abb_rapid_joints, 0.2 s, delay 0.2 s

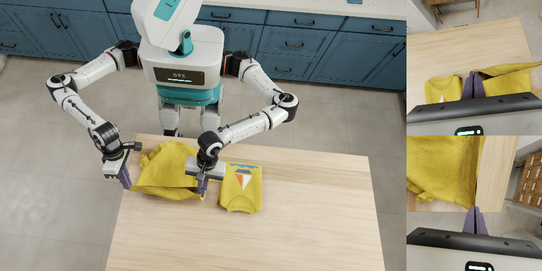R joints 109 34 -90 88 89 -82 -37, 587 -139 189, 40 10 -91, 92 2 40, 3. L joints 112 33 -95 89 91 -81 55, 585 140 189, 41 -6 -91, -4 -100 5, 2. Torso joints 316. Base. Camera 771 170 1155, -40 -5 -92, -11 99 0
T_ROB_R: MoveAbsJ [108.7,33.8,-90.3,88.4,89.4,-82.3,-36.9], vmax, fine, tool0;
T_ROB_R: g_MoveTo 2.6;
T_ROB_L: MoveAbsJ [112.4,33.1,-95.2,89.4,90.7,-80.8,55.1], vmax, fine, tool0;
T_ROB_L: g_MoveTo 2.0;
Set_torso [315.5];
Set_base [0.0,0.0,0.0];

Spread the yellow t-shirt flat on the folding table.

T_ROB_R: MoveAbsJ [104.5,31.2,-91.9,83.2,85.6,-78.3,-38.9], vmax, fine, tool0;
T_ROB_R: g_MoveTo 0.0;
T_ROB_L: MoveAbsJ [107.9,30.4,-96.8,83.9,86.8,-77.0,53.0], vmax, fine, tool0;
T_ROB_L: g_MoveTo 0.0;
Set_base [-0.1,0.0,0.0];
